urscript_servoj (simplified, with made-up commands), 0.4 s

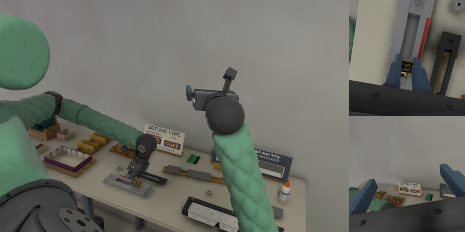R joints 45 25 -15 141 -127 72 22, 618 -67 592, 64 77 -7, 76 -64 -5, 110. L joints 67 55 -90 121 -111 101 1, 583 292 72, -13 32 -94, 92 39 0, 17. Torso joints 766. Camera 24 -533 859, 63 65 -43, 73 -68 4
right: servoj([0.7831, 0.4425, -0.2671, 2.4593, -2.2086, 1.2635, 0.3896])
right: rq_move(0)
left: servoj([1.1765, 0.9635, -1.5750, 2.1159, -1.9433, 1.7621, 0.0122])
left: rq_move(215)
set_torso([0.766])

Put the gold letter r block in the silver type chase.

left: servoj([1.1737, 0.9534, -1.6025, 2.0995, -1.9593, 1.7367, 0.0153])
left: rq_move(254)
